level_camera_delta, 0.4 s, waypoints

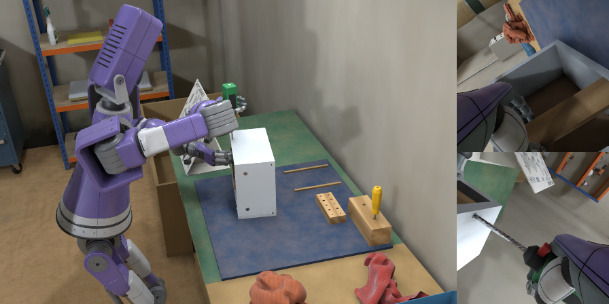R 6 793 1736, 96 7 27, -27 6 96, 0, tips 16 46 120, 20 59 121, 5 48 123, -12 57 120. L -48 988 1724, 97 8 22, -22 0 98, 34, tips 14 -21 124, 18 -70 125, 3 -71 125, -14 -71 121. Base. Camera 1999, -3 49 87, 100 6 0

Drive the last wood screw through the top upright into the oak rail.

R500509499500501500500t505535476i500494498m501486493r500502501 L501499501500501500485t506446471i502529489m501513496r500505499 B500500500
